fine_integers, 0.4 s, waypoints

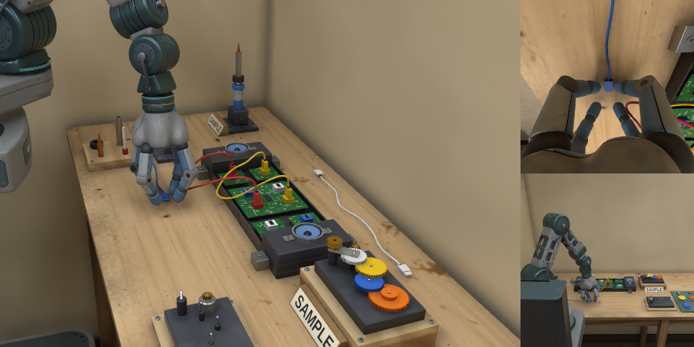R 411 -111 806, 0 -16 -99, 71 -69 11, 38, tips 0 -29 158, 29 0 157, 0 29 157, -28 0 158. Base. Camera 236 -1133 1359, 30 84 -45, 94 -33 3
41110,-11111,80612,27635,11564,-974,3832,0,-2864,15767,2878,0,15742,0,2868,15746,-2842,0,15774,0,0,0

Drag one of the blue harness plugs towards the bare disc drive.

41104,-11151,80016,27633,11564,-955,3204,0,-2339,15746,2446,0,15723,0,2368,15746,-2242,0,15774,2,0,0
